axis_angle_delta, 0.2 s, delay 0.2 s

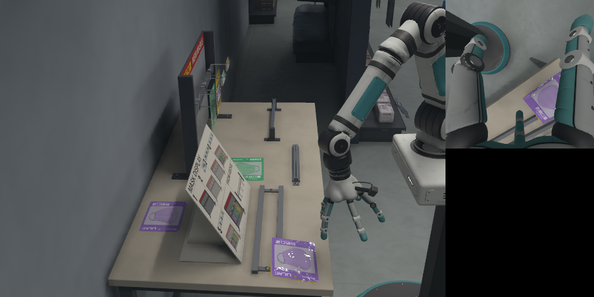R 375 275 141, -20 13 -97, 97 -10 -22, 158, tips 0 -90 147, 108 -35 133, 53 73 147, -53 72 147, -113 -36 129. Base. Camera 655 1483 1057, 5 -88 -48, -100 -4 -5

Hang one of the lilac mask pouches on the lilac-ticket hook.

position: -0.2 2.1 -6.0; rotation: -0.76 0.16 0.63 7.5; thumb: 0.0 0.0 0.0; index: 0.4 -0.1 -0.4; middle: 0.0 0.0 0.0; ring: 0.0 0.0 0.0; little: 0.0 0.0 0.0
base: 0.0 0.0 0.0
